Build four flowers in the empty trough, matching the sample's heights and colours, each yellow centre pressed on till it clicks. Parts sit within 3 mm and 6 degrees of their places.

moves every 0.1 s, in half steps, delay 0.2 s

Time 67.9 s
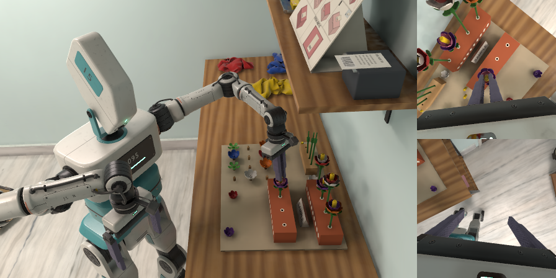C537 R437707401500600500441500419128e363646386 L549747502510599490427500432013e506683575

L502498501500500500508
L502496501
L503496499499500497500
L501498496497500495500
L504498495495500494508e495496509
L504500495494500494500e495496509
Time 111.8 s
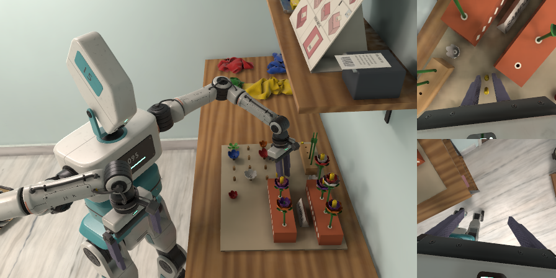C537 R437707401500600500441500419128e363646386 L560782537510599490427500432033e497696591

hold
hold
hold
hold
L500488500
L500474500
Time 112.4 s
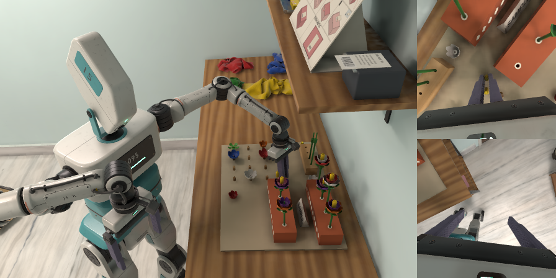C537 R437707401500600500441500419128e363646386 L560782537510599490427500432013e497696591

L500456500
L499444496
L495432477
L490424457
L488422439e519474472
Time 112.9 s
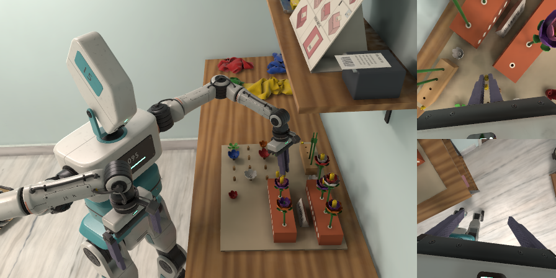C537 R437707401500600500441500419128e363646386 L560773537510599490427500432013e496695592

L488424431
L487426429
L487428429
L487430429
L485432426
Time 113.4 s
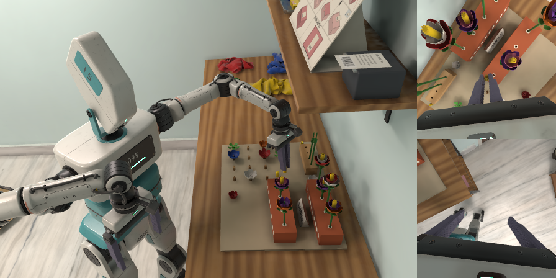C537 R437707401500600500441500419128e363646386 L556751520510599490427501432013e501689585

L485440420e523464440
L484450411e521462433
L483464407
L482476404
L481486402
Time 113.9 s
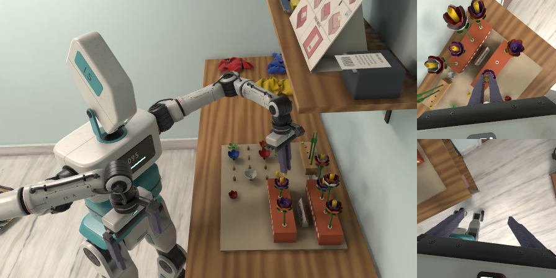C537 R437707401500600500441500419128e363646386 L553735500510599490427500432013e508680570

L483494402
L486498412e506486428
L487504429e502490442
L492514458e502502467
L496522480e502508488
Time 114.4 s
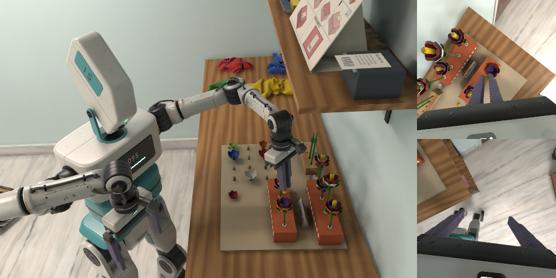C537 R437707401500600500441500419128e363646386 L548732472510599491427501432013e512676548

L500516494
hold
hold
hold
L500502500
L500506500
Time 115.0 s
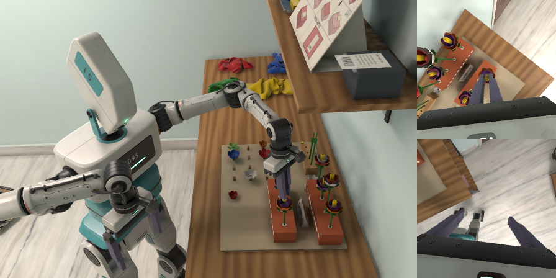C537 R437707401500600500441500419128e363646386 L547735468510599490427500432013e512676544

L500508500
L502508501
L502510501
L500510500
L500510500
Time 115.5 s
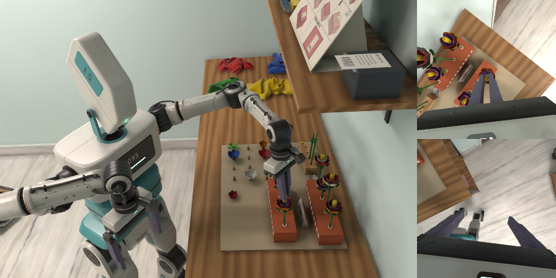C537 R437707401500600500441500419128e363646386 L547737468510599490427500432013e512677544

L500510500
hold
hold
L501500498
hold
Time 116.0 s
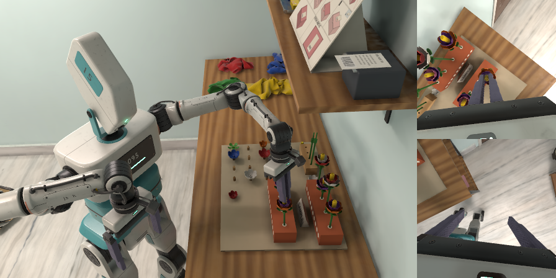C537 R437707401500600500441500419128e363646386 L547739468510599490427500432013e512678544

hold
L500506500
L500512500500502500500
L499514502
L499516502
L499518502
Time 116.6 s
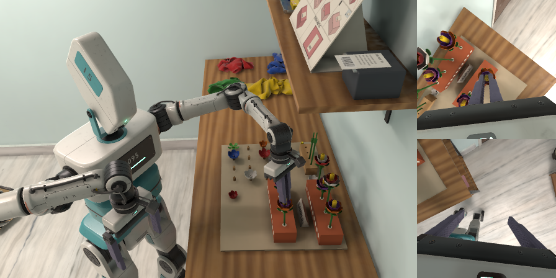C537 R437707401500600500441500419128e363646386 L547740468510599490427500432013e512678544

L499520502
hold
hold
L501514504
L501506504
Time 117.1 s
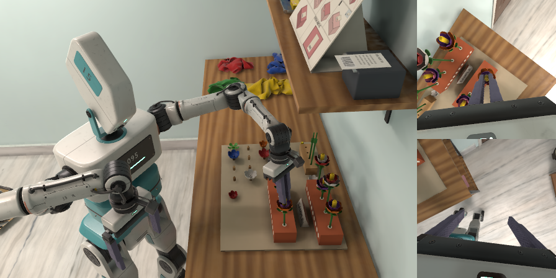C537 R436707401500600500441500419128e363646386 L547740467511599489426501432013e513679544

L501502503
L499500502
L499500502
hold
L500500500
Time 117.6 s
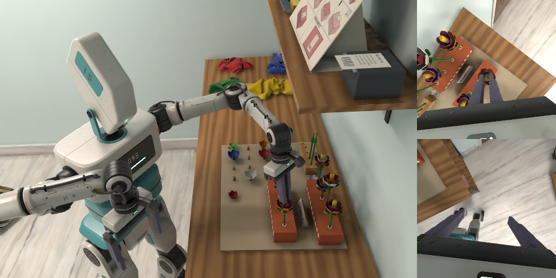C537 R437707401500600500441500419128e363646386 L547740468510599489426500432013e512679544

hold
L500500500502500501508
L500498500
L500496500500500500500
L501496498498500499500
L503498497497500497500
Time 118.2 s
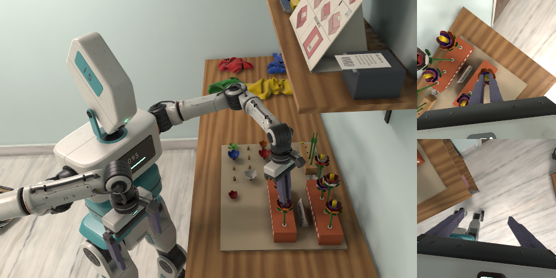C537 R437707401500600500441500419128e363646386 L547740468510599490426500432013e512679544

L506498494494500494508
L507500492494500494500
L506500495495500496500
L503502497497500497500
hold
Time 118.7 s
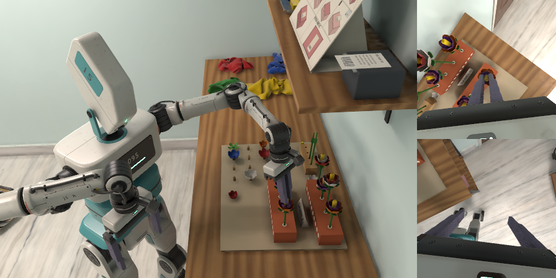C537 R437707401500600500441500419128e363646386 L548739466513598486426500432014e512679545

hold
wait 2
L500502500
hold
L502500501500500500518
hold
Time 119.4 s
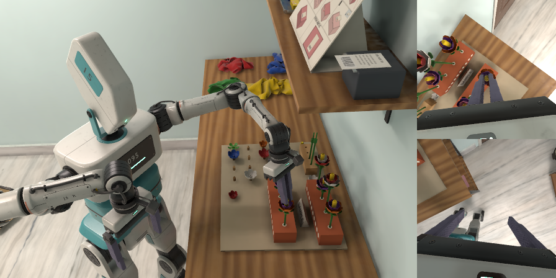C537 R437707401500600500441500419128e363646386 L549740466514598485426501432014e513679546

L500500500
hold
hold
hold
hold
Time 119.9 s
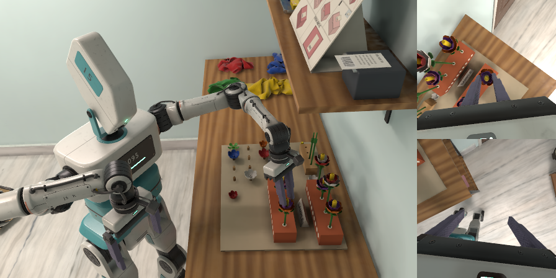C537 R437707401500600500441500419128e363646386 L549740466514598485426500432032e513679546

hold
L500486500
L499468502
L503450509e492472504
L506444521498498499500e493474515
L513460538499496497500e494488532
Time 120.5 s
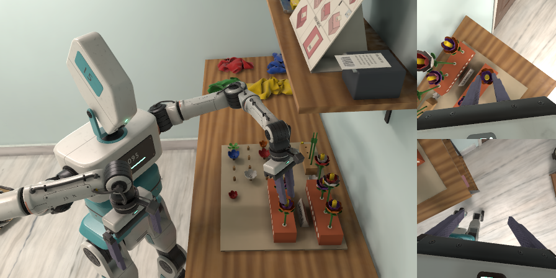C537 R437707401500600500441500419128e363646386 L549736466514598485426500432032e512678546

L521484555497492495492e495500549
L529500574495490494500e493510569
L534508591495488494500e489520581
L538510598495488494500e482520584
L538510600495488494500
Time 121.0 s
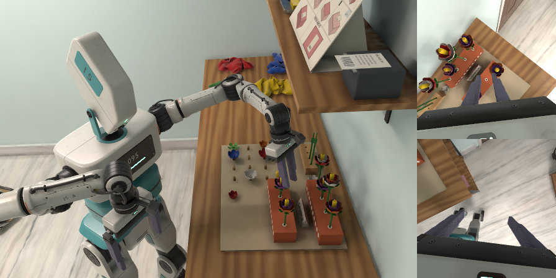C537 R437707401500600500441500419128e363646386 L553728478518597484430501429032e510676557

L538510600495488494500
L538510600495488494500
L538510600497488495500
L538510600498488493500
L538510600496488492500
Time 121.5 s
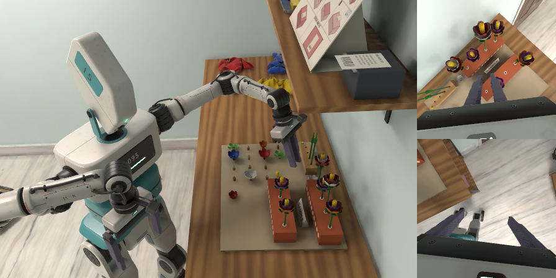C537 R437707401500600500441500419128e363646386 L564731506526595481439501421024e504683579

L536510599496488492500
L538510600495486494500
L538510598495488494500
L538508598496488492500
L538508600496488492500
